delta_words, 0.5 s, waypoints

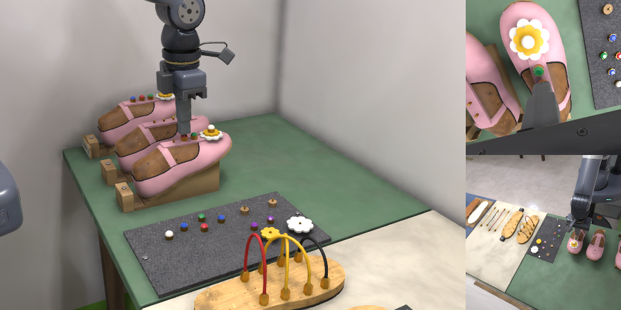R -85 364 856, 1 100 0, 48 0 -88, 0. Camera 508, 1 44 90, 100 -2 0

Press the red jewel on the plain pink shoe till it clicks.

R left 1 down 18
